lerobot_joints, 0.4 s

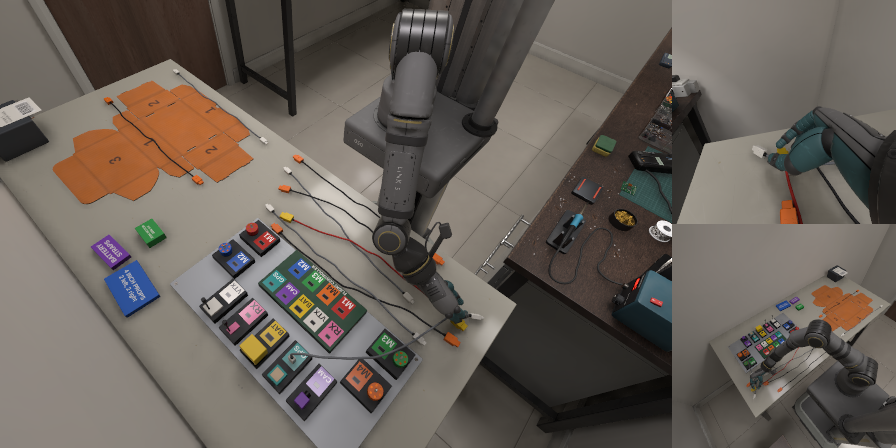R joints -26 50 7 102 -85 -43 88, 358 386 43, -51 46 -73, 62 78 6, 4, tips 13 27 104, 13 51 105, 5 36 62. Torso joints 577. Base. Camera 747 357 696, -45 -36 -82, -67 74 5
{"j1.pos": -26.0, "j2.pos": 49.7, "j3.pos": 7.0, "j4.pos": 102.4, "j5.pos": -84.9, "j6.pos": -43.3, "j7.pos": 87.8, "grip.pos": 5, "thumb_x.pos": 13.1, "thumb_y.pos": 27.3, "thumb_z.pos": 104.1, "index_x.pos": 13.2, "index_y.pos": 51.1, "index_z.pos": 105.3, "middle_x.pos": 5.1, "middle_y.pos": 36.5, "middle_z.pos": 62.3, "t1.pos": 577.4, "forward.pos": 0.0, "left.pos": 0.0, "turn_left.pos": 0.0}

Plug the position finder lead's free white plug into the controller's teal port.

{"j1.pos": -29.7, "j2.pos": 44.2, "j3.pos": 9.3, "j4.pos": 114.3, "j5.pos": -50.1, "j6.pos": -34.5, "j7.pos": 66.7, "grip.pos": 7, "thumb_x.pos": 13.1, "thumb_y.pos": 25.7, "thumb_z.pos": 104.8, "index_x.pos": 13.2, "index_y.pos": 53.0, "index_z.pos": 105.5, "middle_x.pos": 5.1, "middle_y.pos": 36.6, "middle_z.pos": 62.9, "t1.pos": 577.4, "forward.pos": 0.0, "left.pos": 0.0, "turn_left.pos": 0.0}
